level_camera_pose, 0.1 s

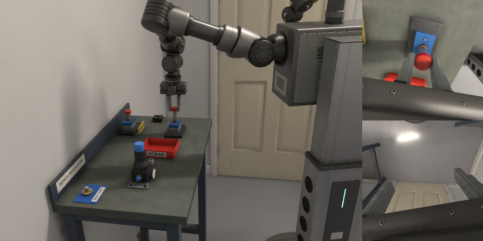R 512 376 1618, 0 100 0, -99 0 -10, 110. L -49 530 1385, 0 100 0, 98 0 -18, 29. Base. Camera 649, -1 39 92, 100 4 0
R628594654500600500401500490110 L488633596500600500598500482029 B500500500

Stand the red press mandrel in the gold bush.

L488635596499600500598501482000
